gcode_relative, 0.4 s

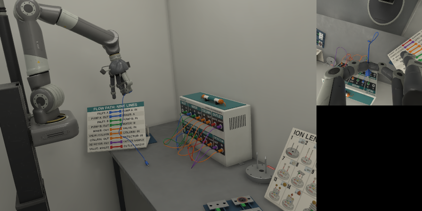R 440 28 397, 12 -15 -98, -18 97 -17, 0, tips 0 -14 158, 30 95 176, 0 6 161, -30 95 176. Base. Camera 29 -1414 689, 36 90 -25, 91 -40 -11

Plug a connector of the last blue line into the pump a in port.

G91 G1 X-0.7 Y-1.2 Z4.0 A0.1 B-0.1 C-0.5 S0.0
M100 (thumb) 0.0 -4.0 3.0
M100 (index) 0.0 1.1 -0.9
M100 (middle) 0.0 6.9 4.0
M100 (ring) 0.0 0.5 0.5
